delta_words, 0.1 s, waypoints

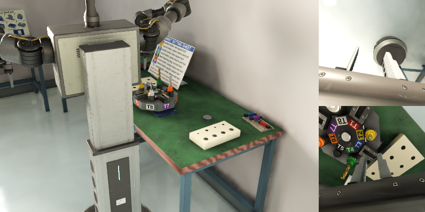R -106 655 1841, 0 100 0, -99 0 15, 25. L -810 657 1554, 0 100 0, 92 0 40, 58. Base. Camera 889, 0 45 89, 100 0 0

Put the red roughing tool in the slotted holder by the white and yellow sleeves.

R right 1 down 1 away 1 tipaway 0 L right 2 away 2 tipaway 0 B500500453
